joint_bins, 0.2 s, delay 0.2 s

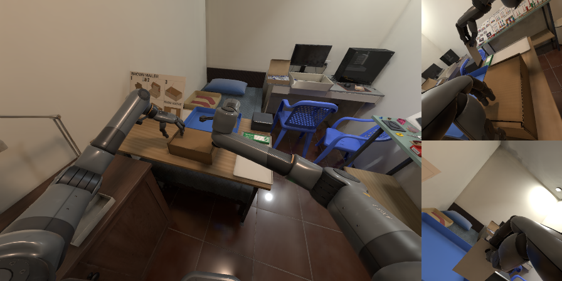R joints 59 29 -59 90 -6 -80 82, 719 -29 200, 56 -12 -82, 80 -18 57, 0, tips 16 44 121, 24 54 125, 6 56 125, -13 47 119. L joints 46 42 -16 73 84 -85 -52, 666 241 104, 3 -10 -99, -32 94 -11, 56, tips 17 -11 123, 27 -83 125, 6 -83 124, -16 -84 121. Torso joints 623. Base. Head 5 42. Camera 134 7 555, 74 7 -67, 9 -100 0

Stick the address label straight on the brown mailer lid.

137 106 121 113 126 118 134 0 128 128 128 128 128 128 128 128 128 128 128 128 128 128 128 127 128 129 127 150 128 128 128 128 128 128 128 128 128 128 128 128 128 128 128 128 128 128
